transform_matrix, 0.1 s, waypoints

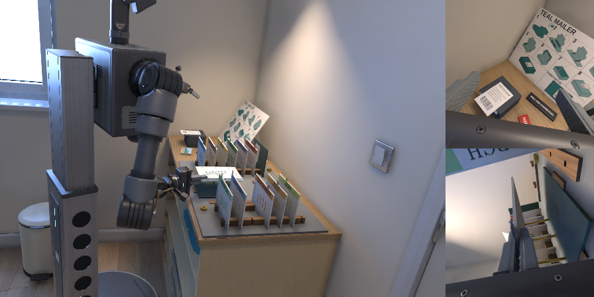R 346 -163 86, 100 -9 0, 0 0 -100, 4. L 584 342 320, 85 20 -49, 24 -97 2, 110. Base. Camera -417 -1123 652, 62 71 -33, 77 -62 12
right matrix: -0.087 0.002 0.996 0.346 -0.996 0.003 -0.087 -0.163 -0.003 -1.000 0.002 0.086; gripper: 0.004
left matrix: 0.472 0.236 0.850 0.584 0.132 -0.972 0.196 0.342 0.872 0.019 -0.490 0.320; gripper: 0.110
base: 0.000 0.000 0.000

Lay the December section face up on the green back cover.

right matrix: -0.086 -0.028 0.996 0.346 -0.994 -0.069 -0.088 -0.163 0.071 -0.997 -0.022 0.071; gripper: 0.000
left matrix: 0.472 0.236 0.850 0.585 0.132 -0.972 0.196 0.341 0.872 0.019 -0.489 0.321
